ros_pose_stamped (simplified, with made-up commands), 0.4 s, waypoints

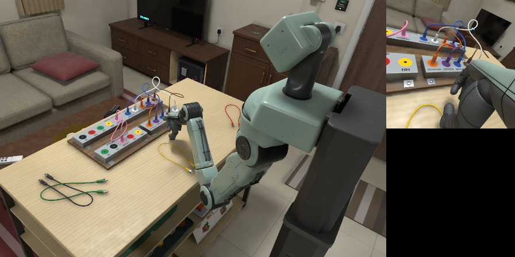R 589 -254 51, 16 9 -98, 73 -68 5, 11, tips 23 35 129, 24 78 131, 8 52 89, -13 48 79. Base. Camera -118 680 931, 43 -69 -58, -81 -58 9
pose: {position: {x: 0.5886, y: -0.2540, z: 0.0514}, orientation: {x: -0.912, y: -0.399, z: -0.093, w: 0.011}}
gripper: {position: 0.0110}
thumb: {thumb_x: 0.0225, thumb_y: 0.0349, thumb_z: 0.1289}
index: {index_x: 0.0235, index_y: 0.0778, index_z: 0.1307}
middle: {middle_x: 0.0080, middle_y: 0.0523, middle_z: 0.0891}
ring: {ring_x: -0.0133, ring_y: 0.0484, ring_z: 0.0794}
base: {forward: 0.0000, left: 0.0000, turn_left: 0.000}

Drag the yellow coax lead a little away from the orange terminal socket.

pose: {position: {x: 0.6030, y: -0.2365, z: -0.0075}, orientation: {x: -0.909, y: -0.407, z: -0.086, w: 0.014}}
gripper: {position: 0.0108}
thumb: {thumb_x: 0.0227, thumb_y: 0.0346, thumb_z: 0.1289}
index: {index_x: 0.0235, index_y: 0.0778, index_z: 0.1306}
middle: {middle_x: 0.0080, middle_y: 0.0523, middle_z: 0.0892}
ring: {ring_x: -0.0133, ring_y: 0.0483, ring_z: 0.0791}
base: {forward: -0.0001, left: 0.0000, turn_left: 0.000}
